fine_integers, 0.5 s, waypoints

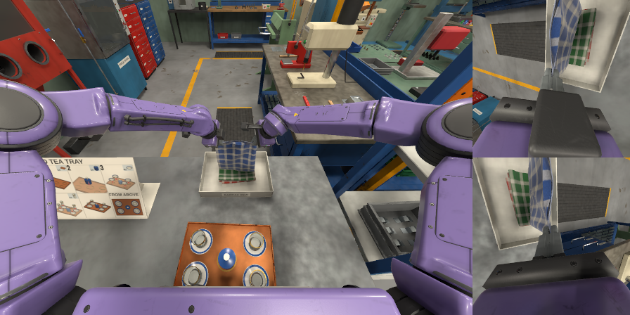R 616 -81 1065, 43 25 -87, 87 14 47, 3. L 615 73 1065, 43 -21 -88, -88 12 -46, 3. Base. Head 0 50. Camera 127 0 1543, 64 0 -77, 0 -100 0
61586,-8095,106462,18147,22291,7057,301,61470,7268,106488,-18444,21867,-6650,275,0,0,0,25,8721

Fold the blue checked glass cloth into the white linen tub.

59520,-8090,104641,18431,22517,6772,0,59316,7269,104688,-18656,22031,-6442,0,0,0,0,27,8721
